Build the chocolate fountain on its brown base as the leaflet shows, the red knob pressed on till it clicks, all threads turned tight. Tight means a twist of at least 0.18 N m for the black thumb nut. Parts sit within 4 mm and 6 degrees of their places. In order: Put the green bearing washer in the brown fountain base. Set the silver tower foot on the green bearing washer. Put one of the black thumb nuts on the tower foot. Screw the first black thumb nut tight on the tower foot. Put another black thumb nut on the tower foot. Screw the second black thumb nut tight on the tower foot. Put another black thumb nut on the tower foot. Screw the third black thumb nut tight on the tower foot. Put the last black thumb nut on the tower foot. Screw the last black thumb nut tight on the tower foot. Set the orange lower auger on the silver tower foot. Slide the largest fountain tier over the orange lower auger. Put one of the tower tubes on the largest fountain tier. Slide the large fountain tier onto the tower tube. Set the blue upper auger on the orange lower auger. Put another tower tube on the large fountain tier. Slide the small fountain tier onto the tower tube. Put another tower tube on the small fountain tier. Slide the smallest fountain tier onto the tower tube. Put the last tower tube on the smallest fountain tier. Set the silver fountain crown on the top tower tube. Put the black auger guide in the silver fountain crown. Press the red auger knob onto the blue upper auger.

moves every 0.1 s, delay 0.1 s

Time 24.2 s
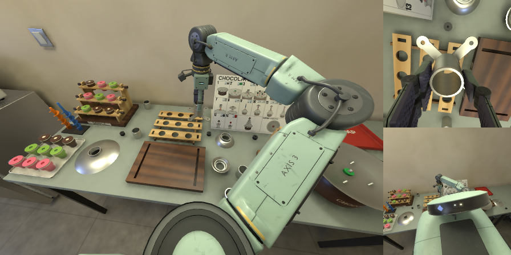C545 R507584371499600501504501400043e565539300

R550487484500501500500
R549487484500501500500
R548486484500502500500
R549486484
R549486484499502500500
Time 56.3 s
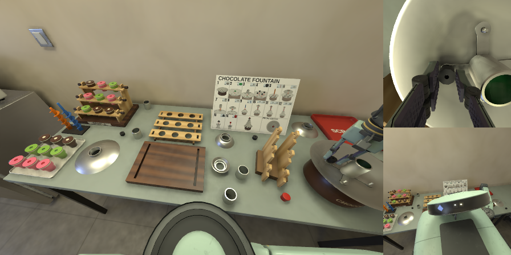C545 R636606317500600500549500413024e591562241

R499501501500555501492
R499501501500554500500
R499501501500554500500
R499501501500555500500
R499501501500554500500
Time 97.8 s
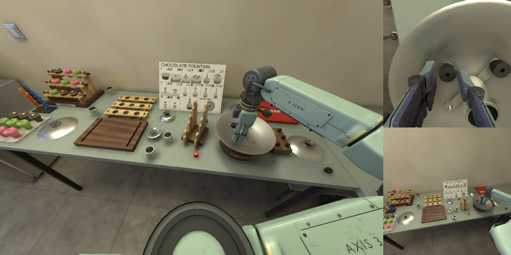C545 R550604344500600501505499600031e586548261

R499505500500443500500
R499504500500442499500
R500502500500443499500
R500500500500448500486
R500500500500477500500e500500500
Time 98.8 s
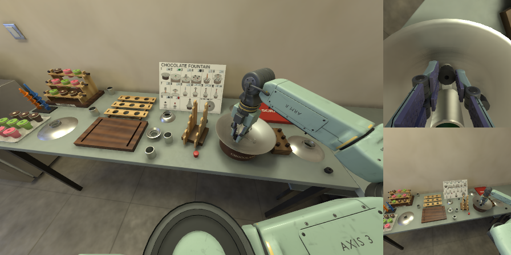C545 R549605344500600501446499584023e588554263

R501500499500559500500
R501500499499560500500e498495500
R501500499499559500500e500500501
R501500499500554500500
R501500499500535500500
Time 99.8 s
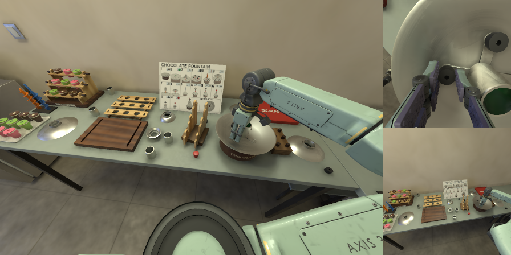C545 R550606344500600501566500575023e585545261

R500496499500460500500
R500495500500448500500e506518503
R500498501500444500500e506521505
R500503501500442500500
R500504500500442500500
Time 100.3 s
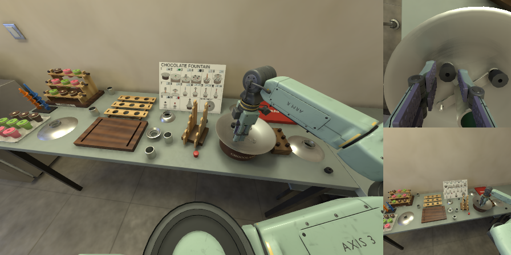C545 R550604344500600500484500599031e587552262

R500503500500441500500
R500502500500443500500e502509502
R500501500500449500486e500499499
R499500500500477500500
R500500500500512500500
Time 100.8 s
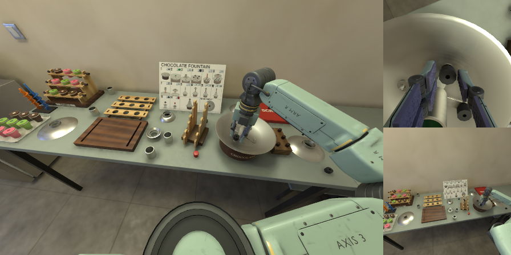C545 R550605344500600500409500541029e589558264

R501500500500537500500
R501500499500552500500
R501500499500557499500
R501500499500559499492
R501500499500559500500e495484497
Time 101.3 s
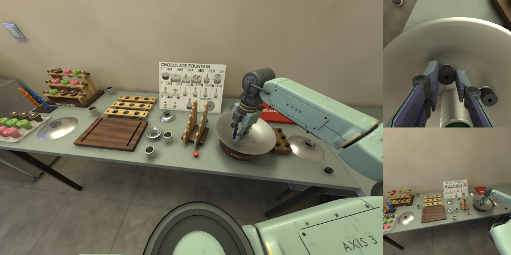C545 R549605344500600500455500589023e587551262

R501500499499559500500e499497500
R501500499499559500500
R501500499500553500510e496488498
R500500499500523500508
R499499499499489500500
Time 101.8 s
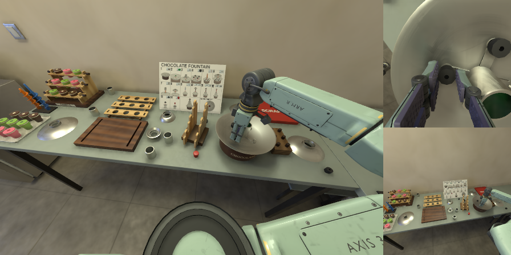C545 R550606344500600501560499580027e585545261

R500496500499464500500
R501494501500448500500
R501498500500444500500
R500503500500443500500e506523505
R499505500500442500500
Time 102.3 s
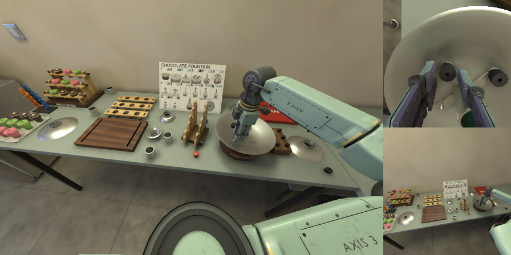C545 R550604344500600500495500600031e587551262

R500504500500441500500
R500501500500443500500
R500501500500449500486e500499500
R500501500500477500500
R500500500500510500500
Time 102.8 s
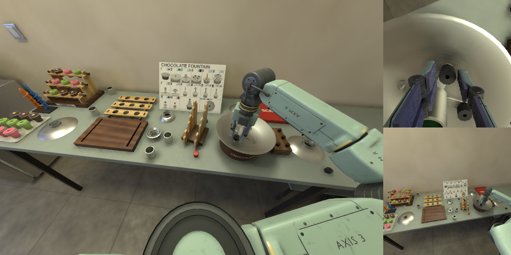C545 R550606344500600500409500541029e589559264

R500500500500537500500
R501499500500552500500
R501499499500557500500
R501500499500560500492
R501499499499558499500e495485498
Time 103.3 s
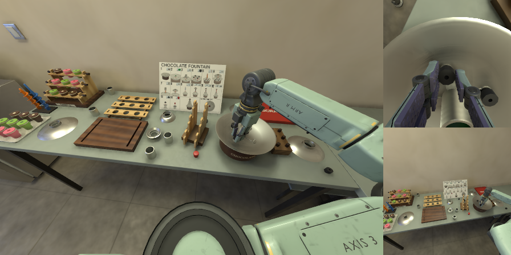C545 R549606344499600501456499590023e587551262

R501499499499558500500e498495500
R501499499500559500500
R501499499499552500510e495485498
R500499499499524500508
R499499498500490499500
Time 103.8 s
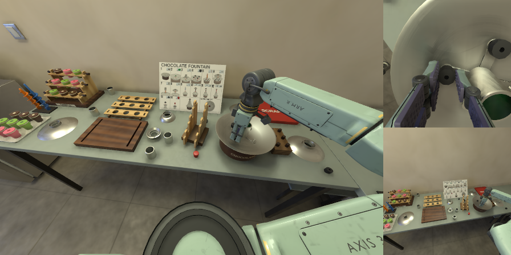C545 R550606344500600500559500580025e585545261

R500497499500464500500
R501494501500449500500
R500498501500444500500e506521506
R500503500500442500500
R500505500500443500500
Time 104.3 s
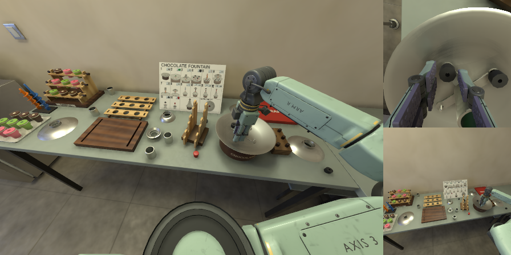C545 R550604344500600500494500600031e587551262

R500503501500441500500
R500502500500442500500
R500501500500448500486e500502501
R500500500500478499500
R500499500500511499500e497486497
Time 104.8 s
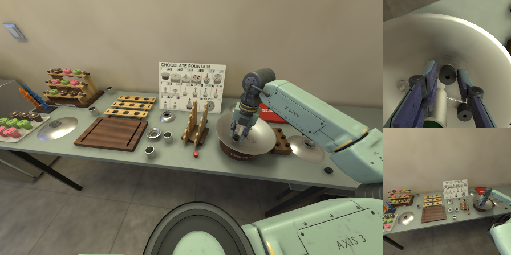C545 R550606344500600500409500541027e589558264

R501499499500537500500
R501500500500551500500
R501499500500558500492
R501499500500560500500
R501499499500560500500e498494499
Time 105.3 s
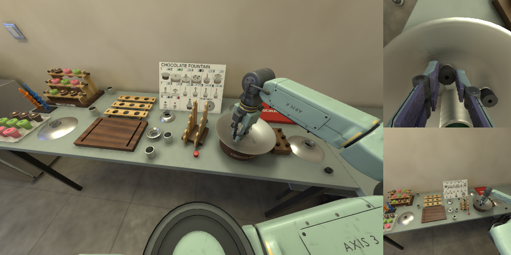C545 R549606344500600500465500594023e587550262

R501499499500559500504e500500500
R501499499500559500500
R501499499500554500510
R500499499499524500508
R500499499500490500500
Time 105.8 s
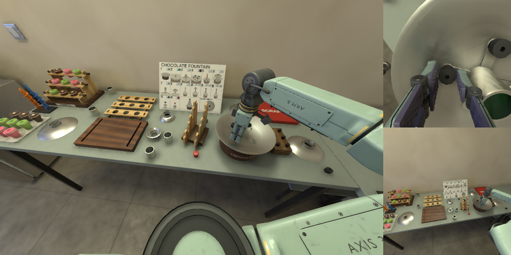C545 R550606344500600500560500580030e585544261

R500497500500463500500
R500494501500449500500
R500497501500443500500e507522506
R500503500500441500500
R500505500500442500500
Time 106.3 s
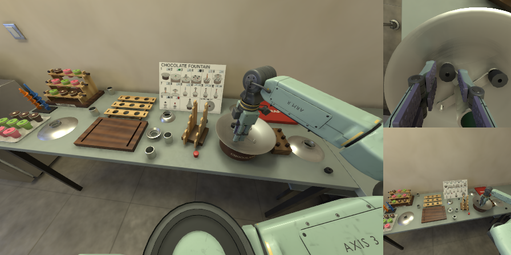C545 R550604344500600500495500600031e587550262

R500504500500442500500
R500502500500443500500
R500501500500447500486e502510502
R500500500500476500500
R500500500500511500500
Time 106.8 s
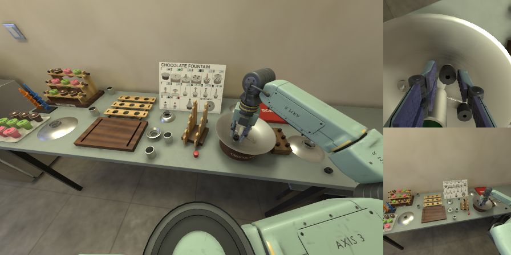C545 R550606344500600500410500544030e589559264

R500500500500537499500
R501500500500552499500
R501500500500558500500
R501500500500559500492
R501500499500559500500
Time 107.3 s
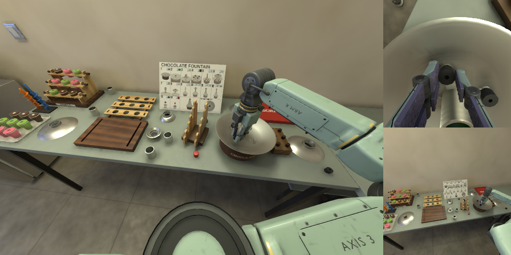C545 R549606344500600500466500594023e588553262

R501500499500558499500e497491499
R501500499500559499504e499497500
R501500499500555500500
R501500499500535500500
R501500499500513500500
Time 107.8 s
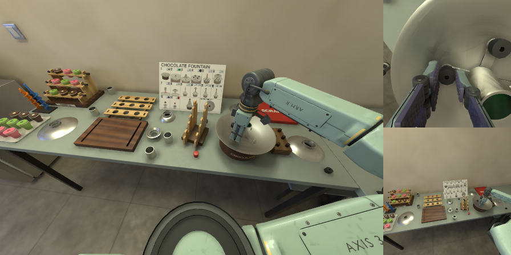C545 R550606344500600501562499578023e586546261

hold
hold
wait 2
R500500499499489500510
R500499499499476500508
R500496499500460500500
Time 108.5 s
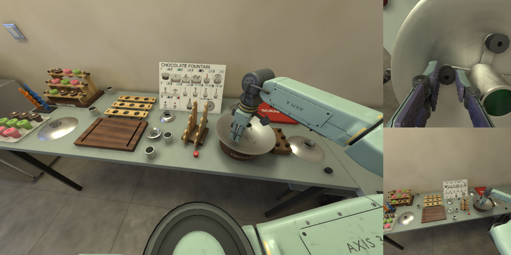C545 R549606344500600500561500579024e585546261

R500494500500448500500
R500497501500444500500
R500503501500442500500e506523505
R500505500500441500500
R500504500500442500500
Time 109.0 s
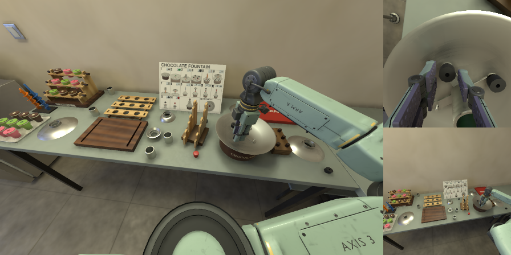C545 R550604344500600500473500596031e588554263

R500502500500442500500e502509502
R500501500500447500486e500498499
R500500500500478500500
R500500499500512500500
R500500500500537500500
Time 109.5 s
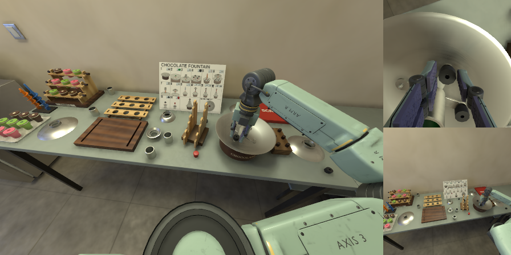C545 R550606344500600500409500541027e589558264

R500500500500552500500
R500500499500558500500
R500500499500558500492
R500500500499558500500e495484498
R500500500499559500500e499497501
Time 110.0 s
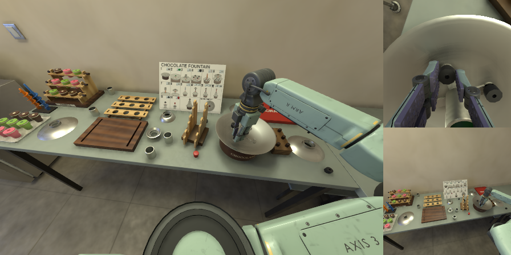C545 R550606344500600501466499594023e587549261

R500500500500559500500
R500500500500552500510e496489499
R500500499499522500508
R499499499500489500500
R500496500500463500500
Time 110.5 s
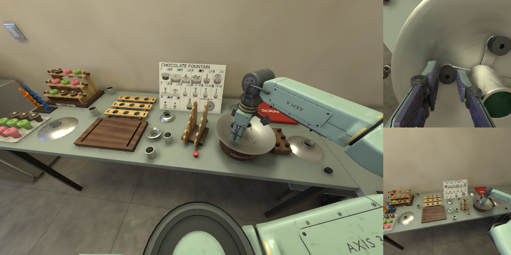C545 R550606344500600500559500581030e585545261

R501493501500449500500
R501497501500443500500
R500503500500443500500
R499505500500442500500e506523504
R500504500500442500500e505523505
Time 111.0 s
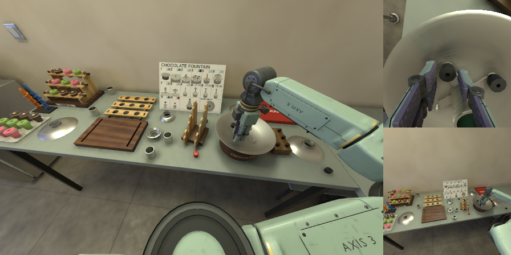C545 R550605344500600500474500596031e588553262

R500503500500442500500e503516504
R500501500500447500486e500498499
R500500500500478500500
R500500500500511499500
R500500500500537499500
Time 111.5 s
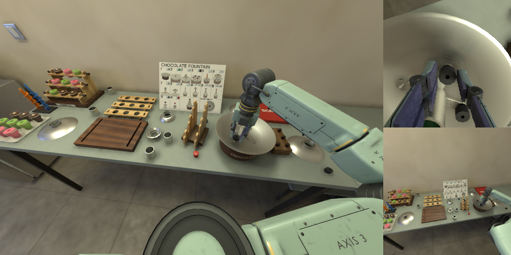C545 R550606344499600500409499541026e589558264

R501500500500552500500
R501500500500557500500
R501500500500558500492
R501500499500559500500e496487497
R501500499500559500500e498496500
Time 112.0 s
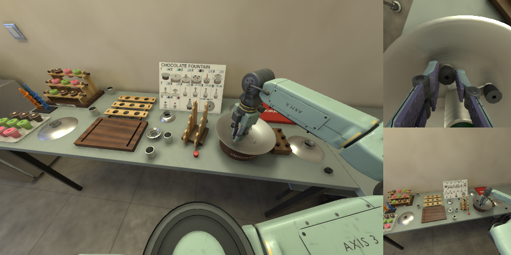C545 R549606344500600500476500597023e586549262

R501500499500558500500
R501500499500553500510e494485498
R500500499500524500508
R500499499500490500500
R500496500500464500500
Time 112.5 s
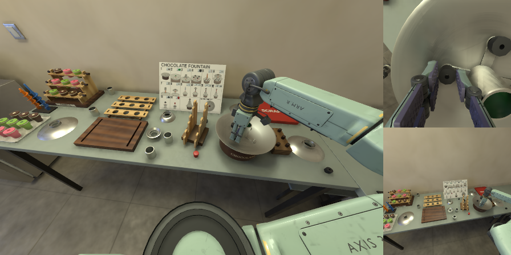C545 R550606344500600500559500581029e585544261

R500493501500449499500e506518505
R500497501500443499500
R500503500500442500500
R500505500499443500500
R500504500500441500500
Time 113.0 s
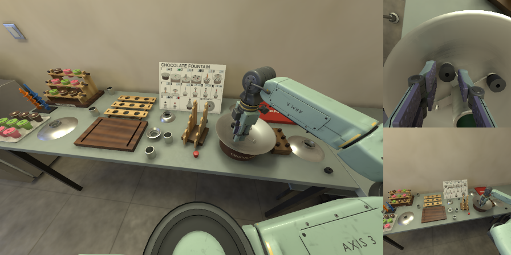C545 R550605344500600501474499597031e588553262

R500502500500442500500
R500501500500447500486
R500500500500478500500e500500500
R500500500500511500500
R500500500500537500500
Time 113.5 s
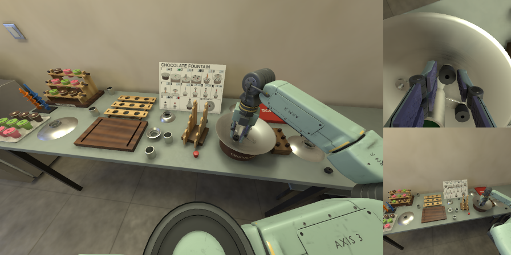C545 R550606344499600500409499541029e589560264

R501500499500552500500
R501500499500558500500
R501500499499558500492
R501500499499559500500
R501500499499558500500e497490499
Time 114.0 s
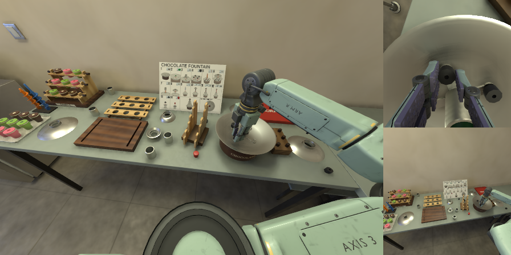C545 R549606344500600501477499597023e587551262

R501500499499559499500e499497501
R500500499499552500510
R500500499499524500508
R500499499499490500500
R500496500500464500500
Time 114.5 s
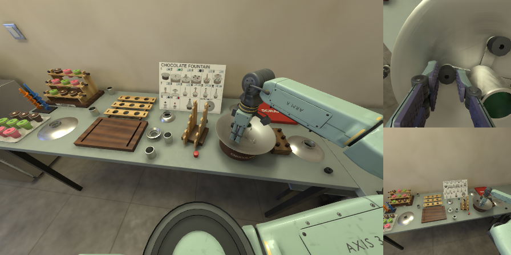C545 R550606344500600500559500581028e586547261

R500493500500449500500
R500497500500443500500e506521505
R500503500500443500500
R500505501500442500500
R500504500500441500500
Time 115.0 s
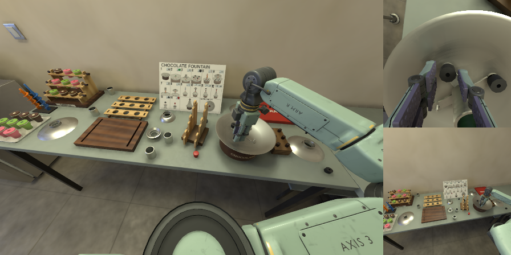C545 R550605344500600500474500597031e588555263

R500502500500443500500e501505501
R500501500500448500486e499497500
R500500500500477500500
R500500500500511500500
R501500499500537499500
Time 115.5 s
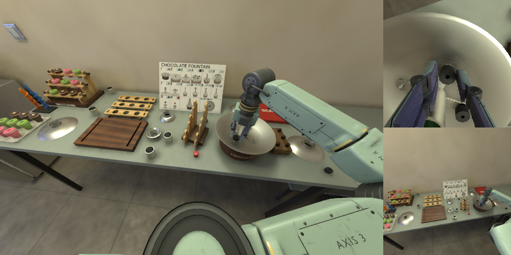C545 R549606344499600500409499542024e589558264

R501500499500552499500
R501500499500558500492
R501500499500559500500
R501500499499559500500e494481497
R501500499499560500500e498495500
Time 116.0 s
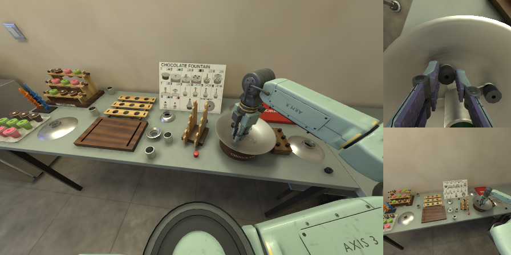C545 R549606344500600501475499597023e587549262

R501500499499559500500e499498500
R501500499499555500500
R500500499499534500500
R500500499499514500500
hold
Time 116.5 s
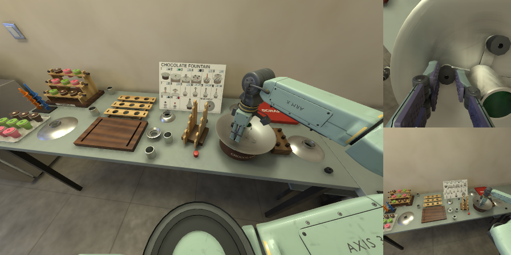C545 R550606344500600501564499577023e585544261

hold
R500500499500489500510
R500499498500476500508e504511502
R500495499499461500500
R500493501499449500500
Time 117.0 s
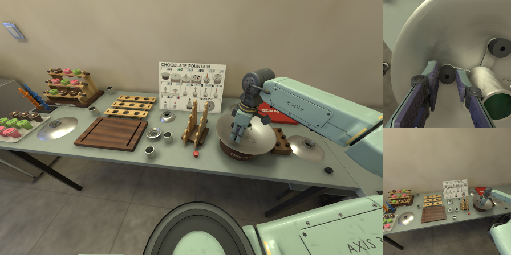C545 R550606344500600501556499583026e586546261

R500498501500444500500
R500504500500442500500
R500505500500441500500e506523504
R500504500500442500500e505523505
R500502500500443500500e502511503
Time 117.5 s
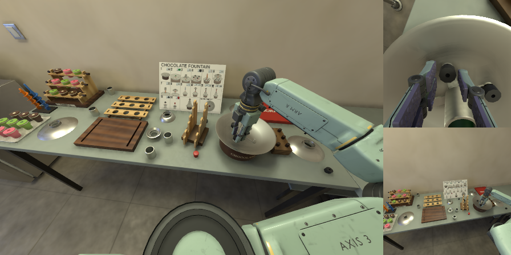C545 R550605344500600500463500593031e588556263

R500501500500447500486e499497500
R500500500500477500500
R500500500500511500500
R500500500500537500500
R501500500500552500500
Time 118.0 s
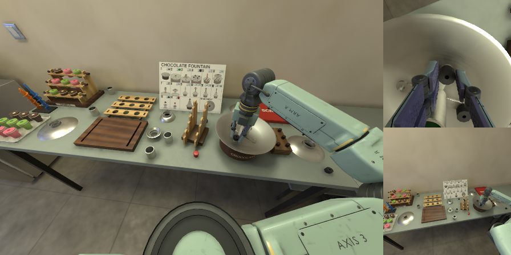C545 R549606344500600500413500549024e589557263

R501500500500559499500
R501500500500560499492
R501499500500560500500e495482496
R501499499500559500500e499496499
R501499499500560500500
